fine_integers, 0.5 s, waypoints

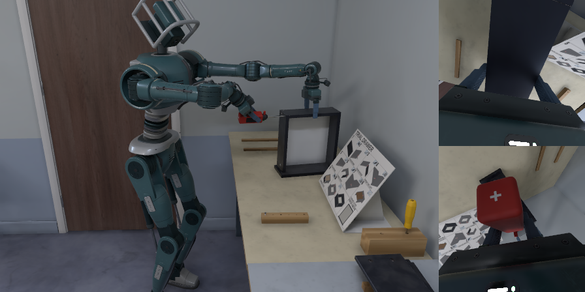R 419 140 303, 47 55 -69, -47 82 34, 42. L 639 304 297, 3 1 -100, 51 -86 1, 95. Base. Camera 876 -1517 829, -34 87 -36, 93 36 -1
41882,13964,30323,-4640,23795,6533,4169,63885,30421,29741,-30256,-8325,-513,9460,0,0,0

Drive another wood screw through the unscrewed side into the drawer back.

43453,14733,30390,-4705,23702,6848,3196,63412,29632,29595,-30416,-8082,-204,8464,36,-39,-4
